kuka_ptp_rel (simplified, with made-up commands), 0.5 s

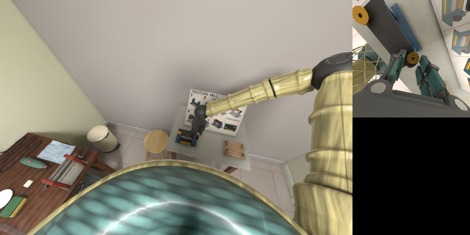R joints 104 21 46 115 86 50 50, 590 -21 120, 0 -1 -100, 65 -76 1, 36. Torso joints 820. Camera 124 18 862, 60 15 -78, 24 -97 0

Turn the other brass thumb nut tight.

PTP_REL {A1 -0.15, A2 -0.51, A3 0.42, A4 -0.93, A5 0.79, A6 0.20, A7 -0.63}
GRIP(38.0)
